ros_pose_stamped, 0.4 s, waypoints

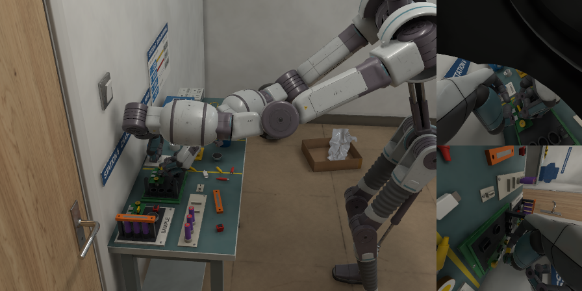R 860 264 865, 85 -6 -52, -1 99 -14, 3, tips 22 43 153, 24 77 154, 9 56 79. L 878 269 909, 0 0 -100, 0 100 0, 0, tips 24 -45 133, 27 -71 136, 9 -54 93. Base. Camera 504 1614 1807, 10 -85 -52, -99 -11 -1
right_pose: {position: {x: 0.8597, y: 0.2645, z: 0.8646}, orientation: {x: -0.041, y: 0.870, z: -0.059, w: 0.487}}
right_gripper: {position: 0.0029}
right_thumb: {thumb_x: 0.0222, thumb_y: 0.0430, thumb_z: 0.1529}
right_index: {index_x: 0.0238, index_y: 0.0769, index_z: 0.1542}
right_middle: {middle_x: 0.0088, middle_y: 0.0557, middle_z: 0.0788}
left_pose: {position: {x: 0.8776, y: 0.2692, z: 0.9090}, orientation: {x: 0.000, y: -1.000, z: 0.001, w: 0.001}}
left_gripper: {position: 0.0000}
left_thumb: {thumb_x: 0.0237, thumb_y: -0.0450, thumb_z: 0.1332}
left_index: {index_x: 0.0273, index_y: -0.0709, index_z: 0.1358}
left_middle: {middle_x: 0.0086, middle_y: -0.0544, middle_z: 0.0929}
base: {forward: 0.0000, left: 0.0000, turn_left: 0.000}

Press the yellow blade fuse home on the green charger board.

right_pose: {position: {x: 0.8594, y: 0.2649, z: 0.8568}, orientation: {x: -0.041, y: 0.871, z: -0.058, w: 0.486}}
right_gripper: {position: 0.0000}
right_thumb: {thumb_x: 0.0243, thumb_y: 0.0560, thumb_z: 0.1489}
right_index: {index_x: 0.0249, index_y: 0.0650, index_z: 0.1506}
right_middle: {middle_x: 0.0087, middle_y: 0.0551, middle_z: 0.0795}
left_pose: {position: {x: 0.8776, y: 0.2690, z: 0.9083}, orientation: {x: 0.000, y: -1.000, z: 0.001, w: 0.001}}
left_thumb: {thumb_x: 0.0237, thumb_y: -0.0436, thumb_z: 0.1327}
left_index: {index_x: 0.0273, index_y: -0.0716, index_z: 0.1358}
left_middle: {middle_x: 0.0086, middle_y: -0.0545, middle_z: 0.0931}
base: {forward: 0.0001, left: 0.0007, turn_left: 0.000}
